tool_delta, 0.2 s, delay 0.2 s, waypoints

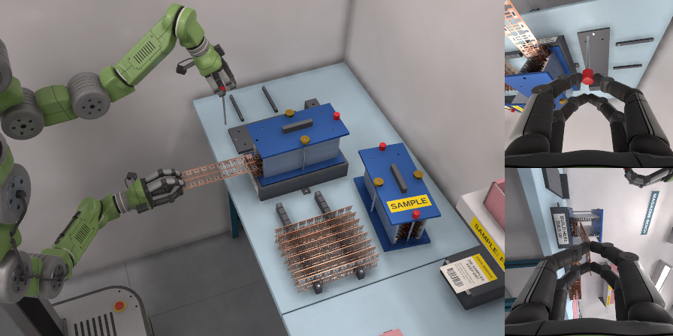R -238 1176 966, 93 -11 34, -11 -99 -3, 0, tips 19 -4 144, 18 7 145, -18 7 145, -18 -3 145. L -102 1027 1195, 41 91 7, -17 0 99, 12, tips 18 12 146, 18 -16 146, -18 -6 146, -18 4 146. Base. Camera 1278, -2 76 65, 100 3 0

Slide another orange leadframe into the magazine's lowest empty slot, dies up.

R501493538501500500500t500524483i500461470m500461470r500538469 L500500501500501499488t501487494i501519491m500518491r500481489 B500500500
